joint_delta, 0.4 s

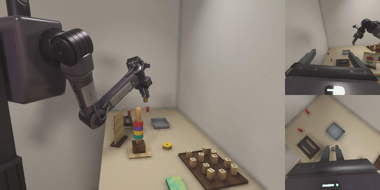R joints 20 -9 15 110 -50 -103 -141, 564 -237 220, 48 -6 -88, -12 -99 0, 19. L joints -20 31 36 133 -57 12 -142, 451 218 354, 70 -71 -7, -70 -67 -24, 110. Torso joints 782. Base. Camera -397 -720 475, 86 45 -23, 46 -89 0

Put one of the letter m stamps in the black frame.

R565493430323472613407481 L501500501501500500501500 B500500500
